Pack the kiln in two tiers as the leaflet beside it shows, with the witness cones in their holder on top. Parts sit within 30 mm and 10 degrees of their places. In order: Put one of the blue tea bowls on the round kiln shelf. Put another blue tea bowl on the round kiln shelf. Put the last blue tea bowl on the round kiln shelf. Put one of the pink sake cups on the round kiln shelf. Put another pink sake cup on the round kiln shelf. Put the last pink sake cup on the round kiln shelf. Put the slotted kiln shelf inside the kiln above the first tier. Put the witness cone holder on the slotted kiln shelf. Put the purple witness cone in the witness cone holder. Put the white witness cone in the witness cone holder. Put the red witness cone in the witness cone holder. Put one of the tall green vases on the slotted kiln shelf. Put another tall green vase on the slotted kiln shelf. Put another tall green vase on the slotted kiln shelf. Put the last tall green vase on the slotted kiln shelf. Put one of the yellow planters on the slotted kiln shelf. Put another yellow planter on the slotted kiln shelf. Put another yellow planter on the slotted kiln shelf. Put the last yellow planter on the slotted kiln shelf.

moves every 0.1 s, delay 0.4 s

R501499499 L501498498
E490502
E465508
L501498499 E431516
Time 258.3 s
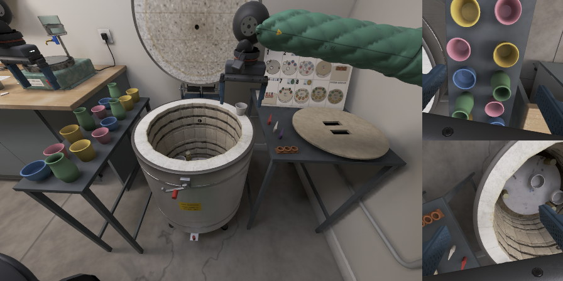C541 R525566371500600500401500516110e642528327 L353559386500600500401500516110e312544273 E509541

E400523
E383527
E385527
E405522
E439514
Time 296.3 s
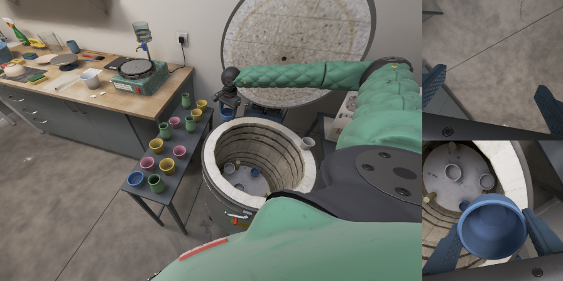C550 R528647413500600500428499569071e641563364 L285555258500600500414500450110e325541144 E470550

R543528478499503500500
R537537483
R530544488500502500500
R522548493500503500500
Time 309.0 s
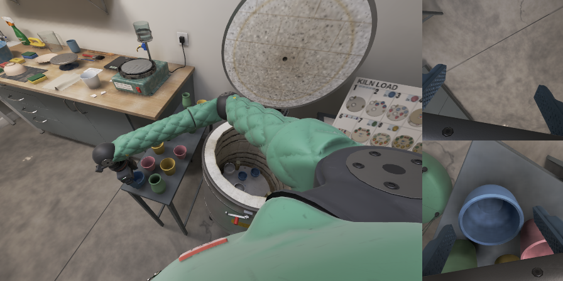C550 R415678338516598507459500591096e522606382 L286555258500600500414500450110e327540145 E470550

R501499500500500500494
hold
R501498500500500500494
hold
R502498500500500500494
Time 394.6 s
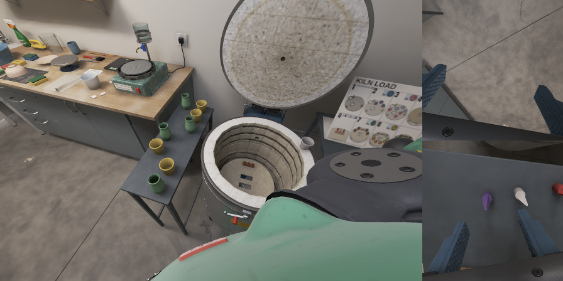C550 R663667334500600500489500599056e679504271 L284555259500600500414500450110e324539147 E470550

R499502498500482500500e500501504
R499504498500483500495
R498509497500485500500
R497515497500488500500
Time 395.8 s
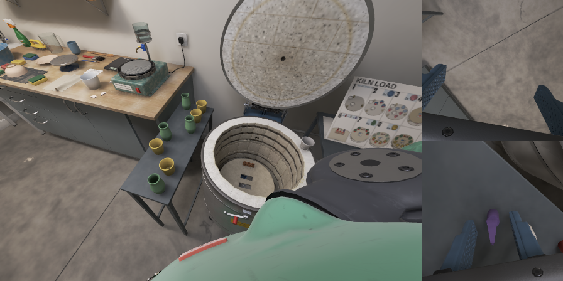C550 R661683332500600500443500582041e681514283 L284555259500600500414500450110e324539146 E470550

hold
hold
hold
R500499499
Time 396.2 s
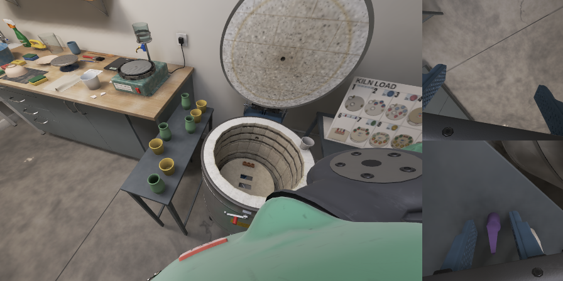C550 R661685332500600500443501582041e681515284 L284555259500600500414500450110e324540146 E470550

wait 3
R501499500500500500496
hold
R500499499500500500496
R500499499500500500496
R501499499500500500496
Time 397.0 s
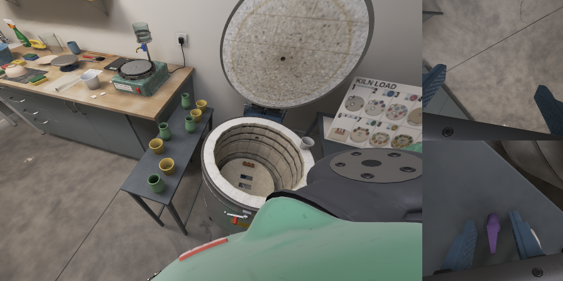C550 R661684331500600500443501582041e681515284 L284555259500600500414500450110e324540146 E470550

R501500499500500500496
R500500499500500500496
R500499500500500501496
R500499500501500501496
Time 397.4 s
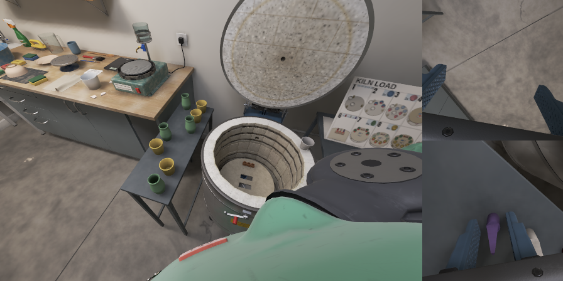C550 R661684331501600499443501582032e681515284 L284555259500600500414500450110e324540146 E470550

R501499499501500500496
R501499499500500500496
R501499499500500500496
R500500500500500500496
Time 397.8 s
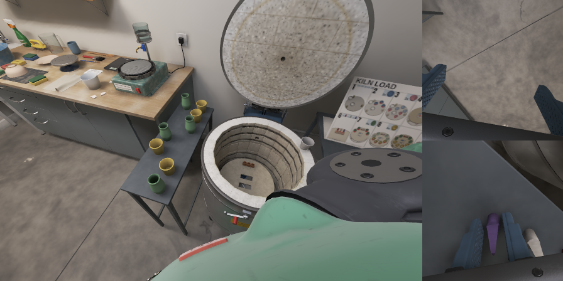C550 R661684332500600499443500582024e681515284 L284555259500600500414500450110e324540146 E470550

R500500499500500500496
hold
R501499499500500500496
hold
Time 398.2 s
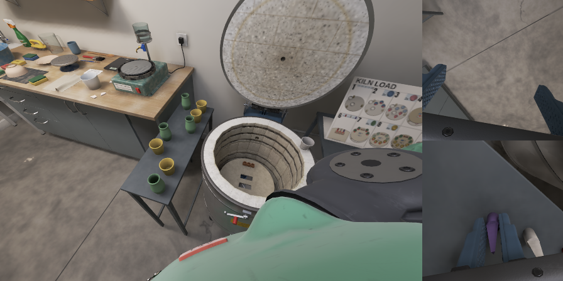C550 R661684331500600500443500582016e681515284 L284555259500600500414500450110e324540146 E470550

R500499500500500500506
R498492501
R496478503
R488469509e497483485
R474469518500501500500e498490490
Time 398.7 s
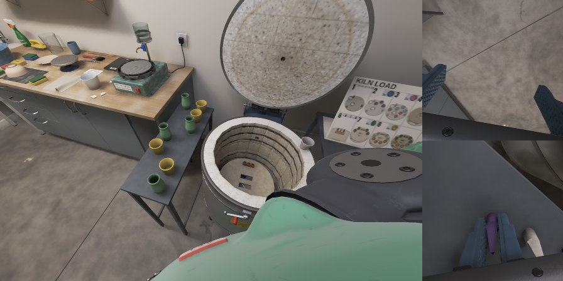C550 R661684332500600500443500582015e681515284 L284555259500600500414500450110e324540146 E470550

R463475527500502500500
R457483532500502500500e501509513
R456492534500502500500e503518519
R457497535500503500500e503523523
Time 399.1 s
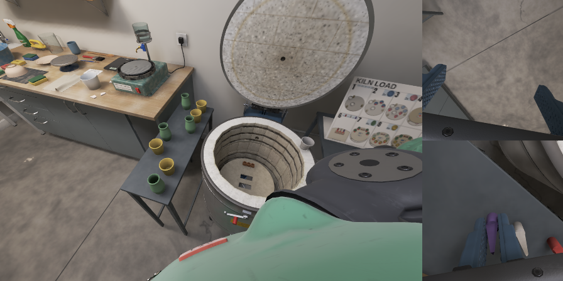C550 R655674336500600500443500582015e680509280 L284555259500600500414500450110e324539146 E470550

R456500534500504501500e502526528
R456500534501504501500e500526531
R456499533501504500500e498527534
R455499534501504500500e497529535
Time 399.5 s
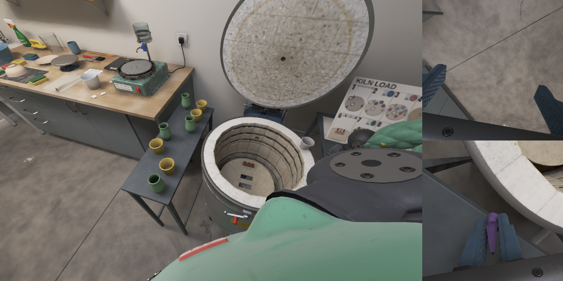C550 R637669350501600499446501584015e681515287 L284555259500600500414500450110e324539146 E470550

R455499534500504500500e495530537
R455500535500504500500e493531539
R456502535500504500500
R456504536501504500500
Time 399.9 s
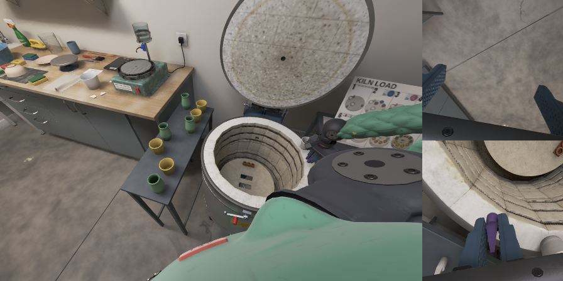C550 R618669364500600500451500587015e680526299 L284555259500600500414500450110e324540146 E470550

R459509535501504500500
R461515536500505501500
R464521537500505501500
R469528537501504500500
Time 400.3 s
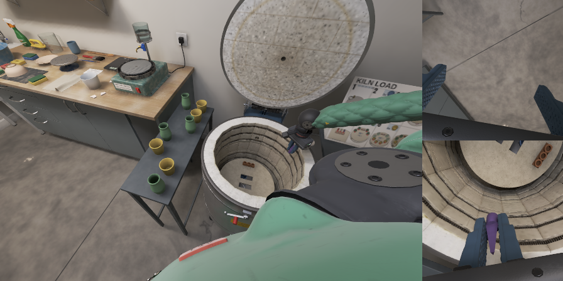C550 R599670379500600500457500590015e677538316 L284555259500600500414500450110e325540146 E470550

R478535534501504500500
R486542531501504500500
R494547527501504500500
R500549523501504500500
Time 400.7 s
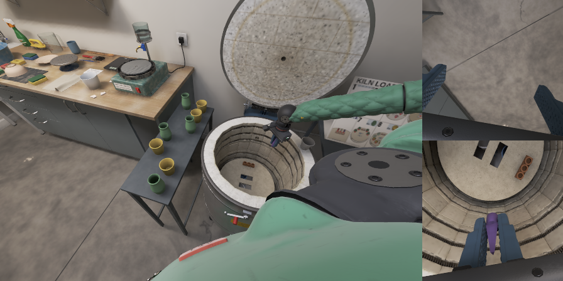C550 R584679394500600500463500593015e668552333 L285555258500600500414500450110e325540145 E470550

R504551521501504500500e475527527
R505552519501504500500e474530525
R505551518501504500500e474532522
R505554513500503500500e473532521
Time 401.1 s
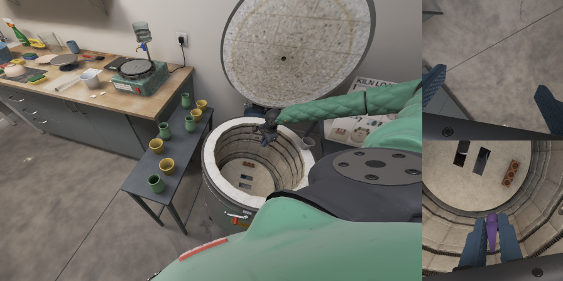C550 R580699406500600500469500595015e659564346 L285555258500600500414500450110e325540145 E470550

R504555512501503500500e472534519
R503555509501503500500e472536516
R503556505
R502555503
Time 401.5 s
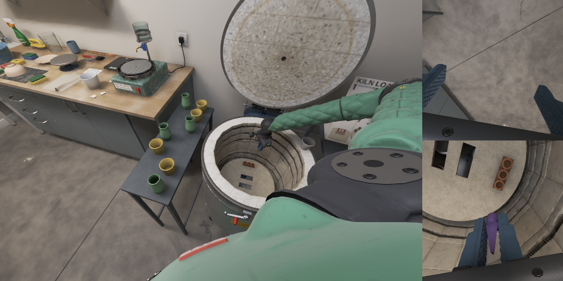C550 R582721413500600500474500597015e648576355 L285555258500600500414500450110e325540145 E470550

R501552501
R501549500500501500500
R501540499
R501534499
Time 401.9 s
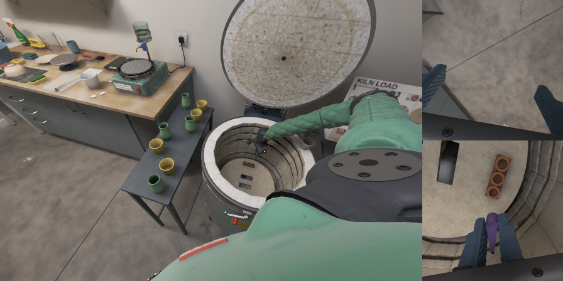C550 R583745416500600500477500597015e638591360 L285555258500600500414500450110e325540145 E470550

R501522499
R500510499
hold
hold
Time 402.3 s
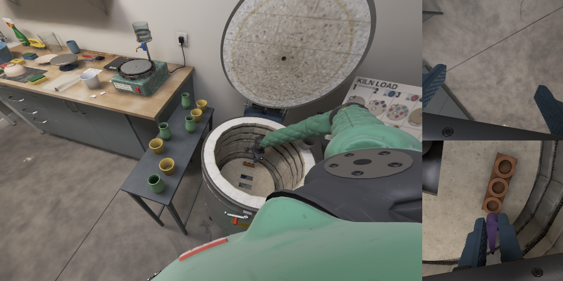C550 R583763416500600499477501597015e628604361 L285555258500600500414500450110e325540144 E470550

hold
R500503500
R500507500
R500508500
R501505500
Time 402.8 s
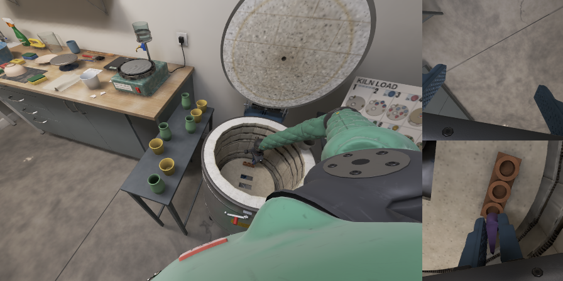C550 R583766416500600500477500597015e627606361 L285555258500600500414500450110e325540145 E470550

R500504499
R500504499
R500504500e491505503
R501505500
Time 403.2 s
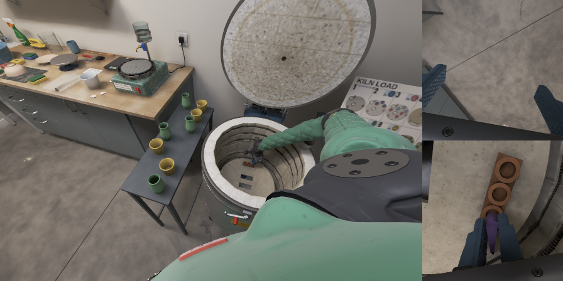C550 R583769417500600500477500597015e625609361 L285555258500600500414500450110e325540145 E470550

R500505500
R501505499
hold
hold
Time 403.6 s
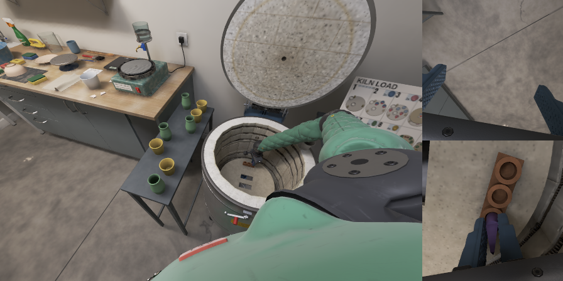C550 R583771417500600500477500597015e623610362 L285555258500600500414500450110e325540145 E470550

hold
R500499499500500500540
R500499499500500500540
R500499500500500500540
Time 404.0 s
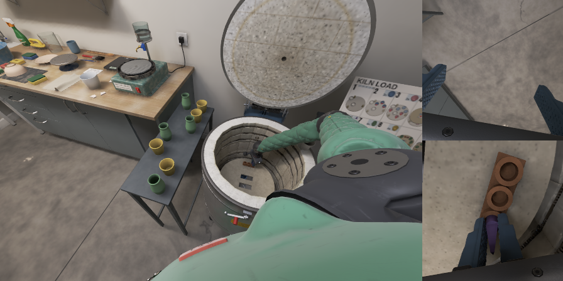C550 R583773417500600500477500597015e622611361 L285555258500600500414500450110e325540144 E470550

R501499500500500500534
hold
hold
R500497499
R500485499
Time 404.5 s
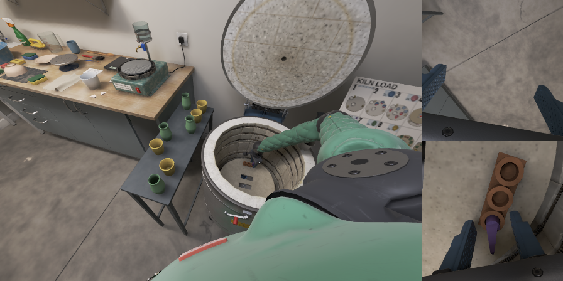C550 R583773417500600500477500597064e622611361 L285555258500600500414500450110e325540145 E470550

R500469500
R501455500
R500449499
R501445499
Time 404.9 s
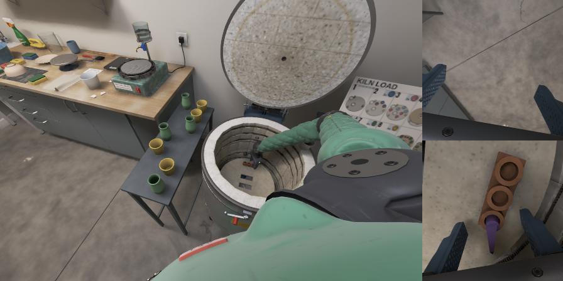C550 R583772416500600500477500597066e624610361 L285555258500600500414500450110e325540144 E470550

R500445498
R499443496
R499444494
R499445492
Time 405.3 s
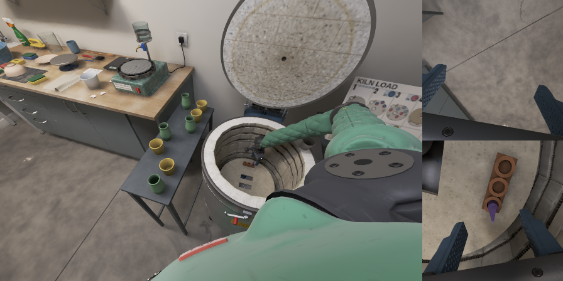C550 R583754416500600500477500597066e635595360 L285555258500600500414500450110e325541144 E470550

R498445489500501500500e521468489
R497444487
R497446485
R497446483
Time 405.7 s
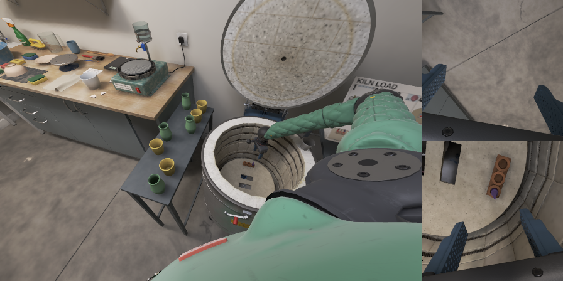C550 R582731415500600500477500597066e646580356 L285555258500600500414500450110e325540145 E470550

R497447483
R499447482499501500500
R501449481
R507450477
